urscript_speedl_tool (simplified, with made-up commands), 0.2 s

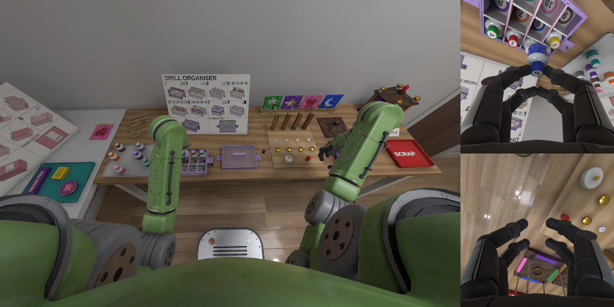R 417 566 315, 0 100 0, -50 0 87, 26, tips 18 -21 146, 18 21 147, -18 21 147, -18 -21 147. L -227 539 377, -24 86 45, -89 0 -46, 15, tips 18 15 146, 18 -16 146, -18 -5 142, -18 6 142. Base. Camera 685, 0 85 53, 100 0 0

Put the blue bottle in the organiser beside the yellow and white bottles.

right: speedl(in_tool([0.000, 0.002, 0.001, 0.00, 0.00, 0.00]), a=5)
right: rq_move(202)
right: set_thumb([0.000, 0.000, 0.000])
right: set_index([0.000, 0.000, 0.000])
right: set_middle([0.000, 0.000, 0.000])
right: set_ring([0.000, 0.000, 0.000])
left: speedl(in_tool([0.088, -0.004, 0.129, -0.07, 0.02, -0.18]), a=5)
left: rq_move(255)
left: set_thumb([0.000, 0.000, 0.000])
left: set_index([0.000, 0.000, 0.000])
left: set_middle([0.000, 0.000, 0.000])
left: set_ring([0.000, 0.000, 0.000])
set_base([0.000, 0.000, 0.00])
